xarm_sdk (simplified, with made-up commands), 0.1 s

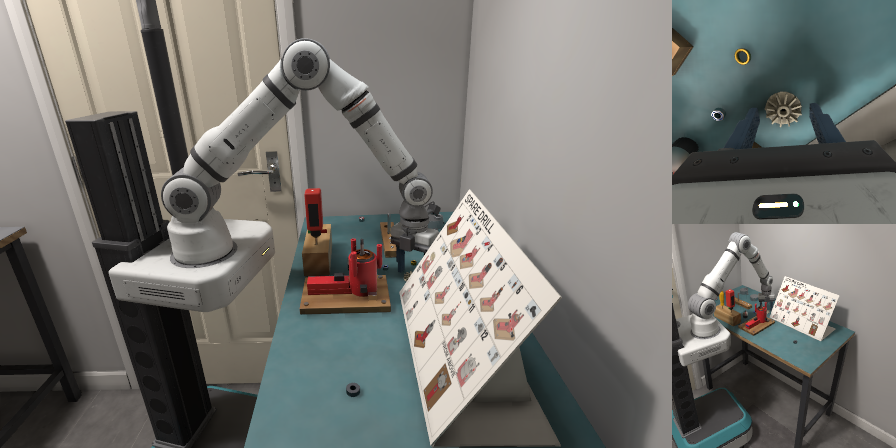R 573 146 24, 0 0 -100, 92 -40 0, 63. Camera 667 -790 564, -28 88 -39, 96 28 -5
arm.set_servo_cartesian([572.5, 145.5, 23.8, 179.8, 0.2, 66.5])
arm.set_gripper_position(486)

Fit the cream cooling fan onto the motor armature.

arm.set_servo_cartesian([572.1, 145.8, 14.3, 179.8, 0.1, 66.5])
